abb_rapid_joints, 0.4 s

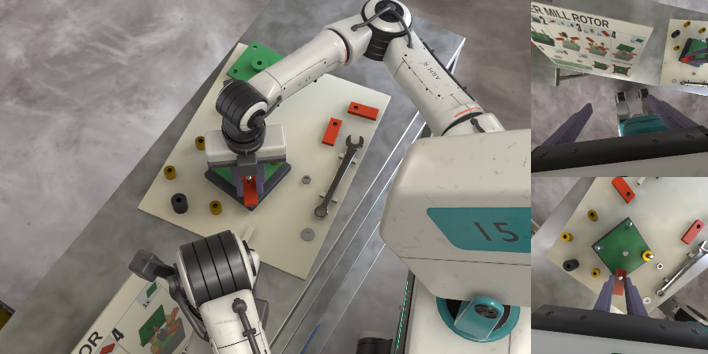R joints 91 53 -81 108 -86 100 -53, 435 -242 77, 0 0 -100, -95 -32 0, 24. L joints 153 25 -113 89 145 -101 57, 353 118 346, 0 0 -100, 0 -100 0, 128. Torso joints 312. Base. Camera 235 343 1221, 14 -47 -87, -97 -23 -3
T_ROB_R: MoveAbsJ [91.3,52.6,-80.7,108.3,-86.0,99.7,-52.6], vmax, fine, tool0;
T_ROB_R: g_MoveTo 23.5;
T_ROB_L: MoveAbsJ [153.2,25.4,-112.5,88.9,145.0,-101.2,57.4], vmax, fine, tool0;
T_ROB_L: g_MoveTo 128.0;
Set_torso [312.4];
Set_base [0.0,0.0,0.0];

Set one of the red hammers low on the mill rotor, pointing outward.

T_ROB_R: MoveAbsJ [89.7,52.9,-81.3,108.8,-87.5,98.1,-52.7], vmax, fine, tool0;
T_ROB_R: g_MoveTo 18.0;
Set_base [-0.2,0.0,0.0];
